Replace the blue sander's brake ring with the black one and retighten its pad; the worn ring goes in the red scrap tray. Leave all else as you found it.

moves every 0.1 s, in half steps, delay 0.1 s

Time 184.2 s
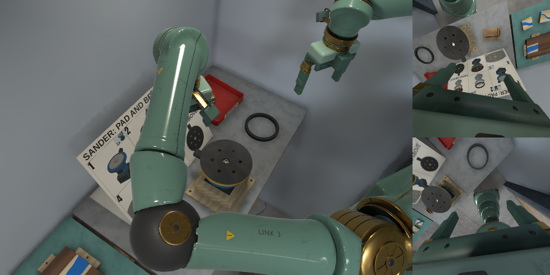C554 R583641402500600500590500543110e655588410 L497642361499600500410499457110e497601290

hold
B501502504
B503508514
R498500498 L498500498 B505515528
B507522541
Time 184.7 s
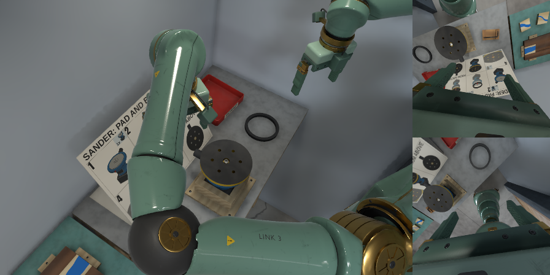C554 R577641400499600500589501546110e647588411 L493642355499600499412499453110e494601284

B508529553
B509534562
B511538569
B511540573
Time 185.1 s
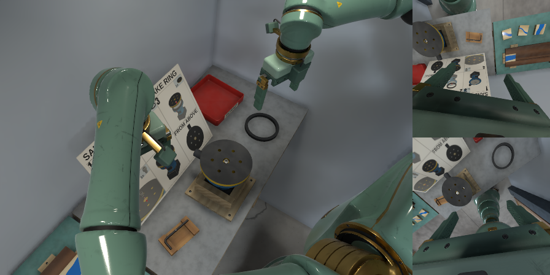C554 R547641386500600500579500562110e615588409 L472642326499600499421499438110e486601257

B511541575
B511540573
B511537568
B510533561
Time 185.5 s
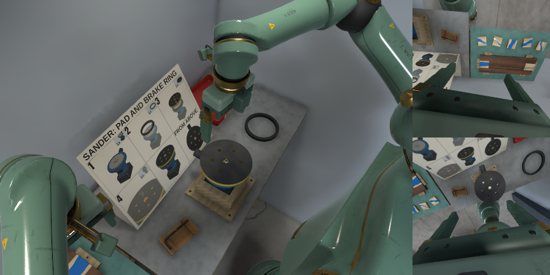C554 R515641362500600500564500577110e577588400 L454642288500600500437499423110e484601224

B508528551
B506521539
B505514526
B502507512
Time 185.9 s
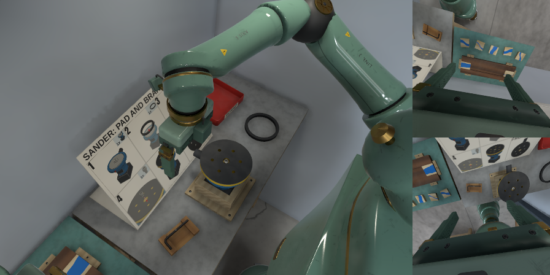C554 R500641346500600500554500584110e557588391 L449642265500600500446500416110e486601205

hold
hold
hold
hold
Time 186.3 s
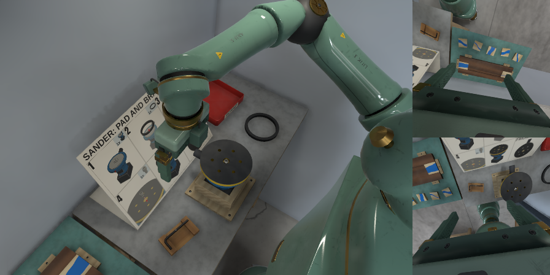C554 R500641346500600500554500584110e556588390 L449642264500600499447499415110e486601204

hold
hold
hold
R502494502500514500500 L505504507498510498500
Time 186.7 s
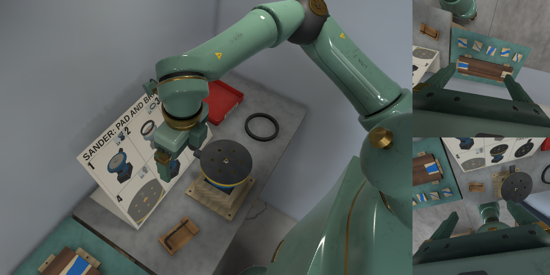C554 R499641345500600500554500584110e556588390 L449642264500600499447499415110e486601204

R503488504500530500500 L509512515497522496500
R503480508500554500500 L518524533495540493500
R506478511500576500500 L528538554492554489500
R509482515500590500500 L537552573492560487500
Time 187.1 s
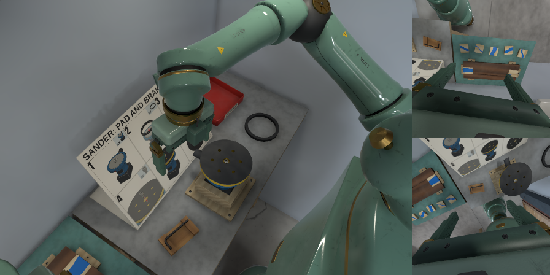C554 R500638347500600500581500558110e557587391 L452647271504600494426499433110e482601211

R510488521500596500500 L541562586493560485500
R510494523500596500500 L544568592498556486500
R512498524500596500500 L547570593500550486460
R515500528500596500500 L548572591500546486460
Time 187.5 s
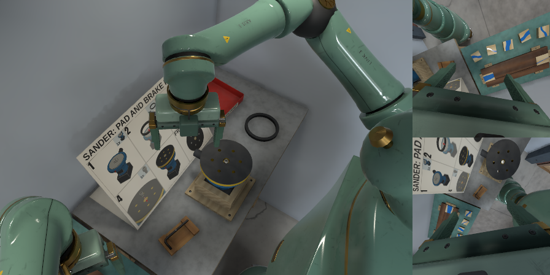C554 R502636351500600500600500490110e560586394 L461662291511599487405507469093e474605228

R515504530500596500500 L546572591500546486460
R516508532500598500500 L546574591500544486460
R516512534502598500500 L546576589502542487464
R518514535502596500500 L548576589504540487500
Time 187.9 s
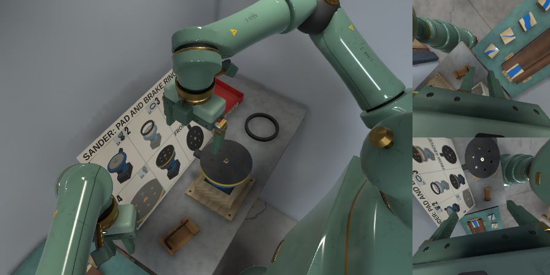C554 R505638357500600500574500433110e563588398 L470676308516597481401516498018e471611244

R521516537500596500460 L548578587503542485500
R519520539500598500460 L547580585503544483500
R519522539500598500460 L549584581503544483500
R519524539500596500460 L548588575505546481500
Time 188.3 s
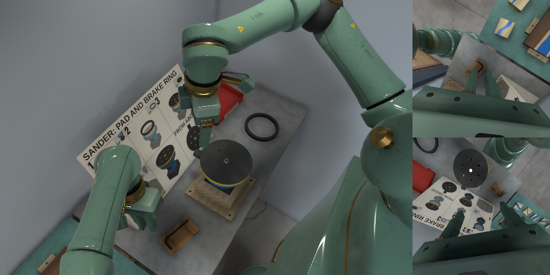C554 R509642367500600500502500400070e569592407 L481695328522594475410530533018e474629271

R521526539500596500460 L549592569506548479500
R521528537502596500460 L546594557507546481500
R519530537502598500500 L544592543507542483500
R519532537500598500500 L533576525506528489500
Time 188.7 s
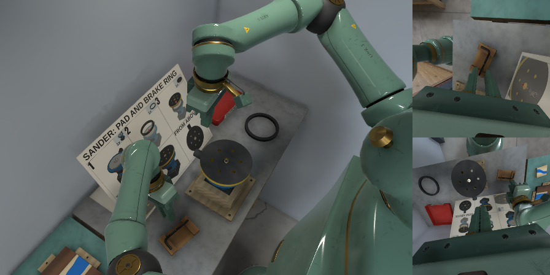C554 R513649375500600500435500424000e574598413 L491715341528591469433541561018e485646289

R518532535500596500500 L522554510505514495500
R516532534500596500500 L509528503502506500500
R516534532500598500500
R515534530500598498500
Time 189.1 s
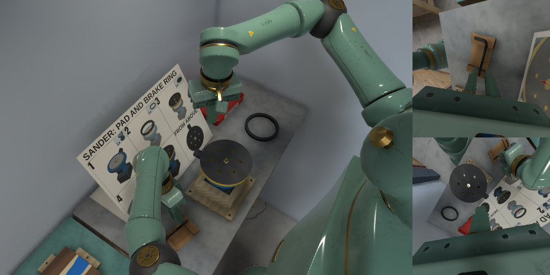C554 R517656383500600500401499486000e580605418 L494723342529591469439542567018e489651291

R515534528500596498500
R512534524502596500500
R512536522502596500500
R512542520500590500500
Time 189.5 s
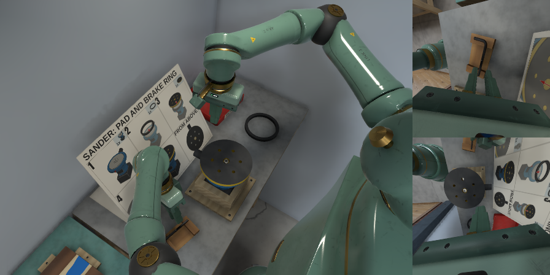C554 R519664389500600500416500555000e583613421 L494722342528591469438542567018e489651291

R509544517500576500500
R508538511500552500500
R505528507500528500500
R503514504500512500500
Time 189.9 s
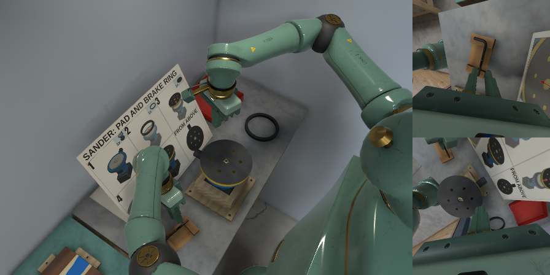C554 R521672392500600499445501584000e586619423 L494722342528591469438542567018e489651291

hold
hold
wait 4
R500498498 L502498498
hold
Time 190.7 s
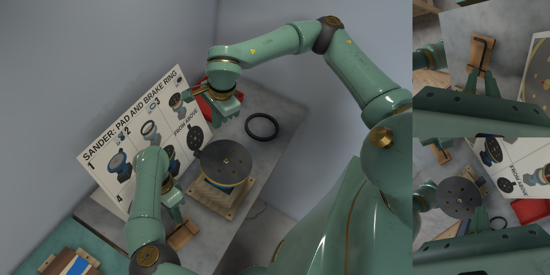C554 R521673392500600499447501585000e586620423 L494722342528591469438542567018e489651291

hold
R502500498
hold
L502500498
L504506497
L505512495500500500497
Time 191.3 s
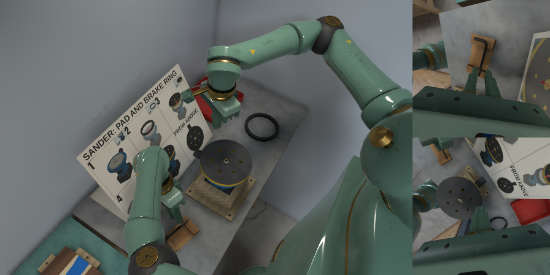C554 R521673392500600500447501585000e586620423 L494723342528591469438542566018e489651291

L511520492
L512528490
L512528488
L508524490
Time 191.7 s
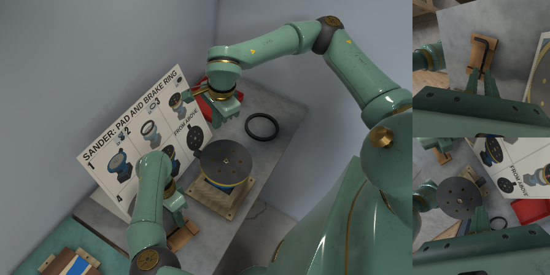C554 R521673392500600499447501585000e586620423 L496728340528591469438542566015e490654290

L507516493
L506510497
hold
hold
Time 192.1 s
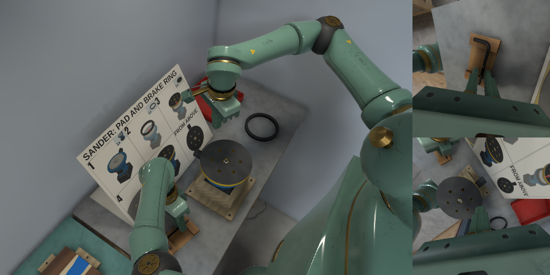C554 R521673392500600499447501585000e586620423 L497731339528591469438542567015e490656289

L500500498502500500485
hold
hold
hold
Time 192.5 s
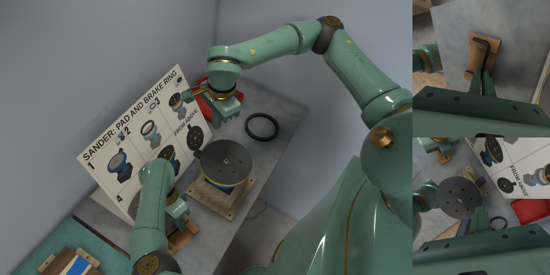C554 R521673392500600499447501585000e586620423 L497731339528591469438542567005e490656288

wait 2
L502494500
L502490500
L500482500
L500474500
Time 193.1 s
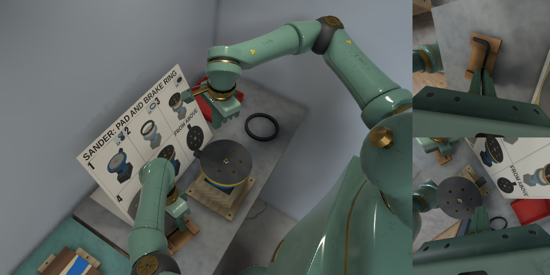C554 R521673392500600499447501585000e586620423 L497730339528591469438542567005e489655288

L500462498
L500458498498500498500
L502464500
L502476500
